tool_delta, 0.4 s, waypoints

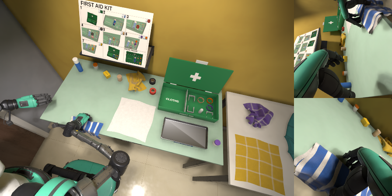R -388 998 346, -1 100 2, 11 -1 99, 74, tips 18 -2 124, 21 102 125, 4 71 126, -13 67 122, -28 63 110. L -638 884 454, 16 70 69, -98 18 5, 83, tips 15 3 125, 21 -96 126, 4 -96 125, -13 -96 122, -28 -96 107. Base. Camera 1019, 5 87 48, 100 -5 0

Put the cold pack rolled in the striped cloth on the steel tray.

R500500500500500500480t498523500i500492502m500494498r501514499l501521499 L500500500500500500499t500500500i500501500m500500500r500500500l500498500
